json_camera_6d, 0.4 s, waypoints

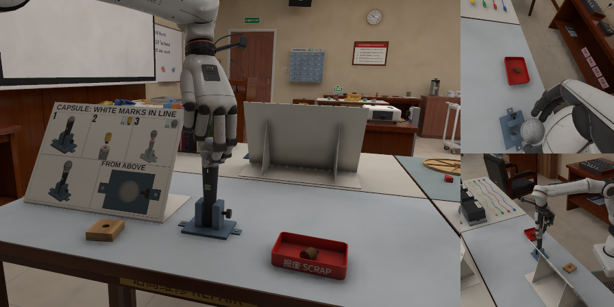R -44 -16 761, -16 84 51, 37 53 -76, 57, tips 21 26 176, 34 105 178, 9 105 177, -14 57 89, -30 55 80. Camera 364, 3 -97 -23
{"arm": {"position": [-0.044, -0.016, 0.761], "rotation": [0.916, -0.065, 0.397, 0.368, 0.534, -0.762], "gripper": 0.057, "thumb": [0.021, 0.026, 0.176], "index": [0.034, 0.105, 0.178], "middle": [0.009, 0.105, 0.177], "ring": [-0.014, 0.057, 0.089], "little": [-0.030, 0.055, 0.080]}}

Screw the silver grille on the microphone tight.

{"arm": {"position": [-0.040, -0.016, 0.764], "rotation": [0.382, -0.201, 0.902, 0.862, 0.431, -0.269], "gripper": 0.057, "thumb": [0.021, 0.027, 0.177], "index": [0.034, 0.105, 0.178], "middle": [0.009, 0.106, 0.177], "ring": [-0.014, 0.057, 0.094], "little": [-0.030, 0.055, 0.084]}}
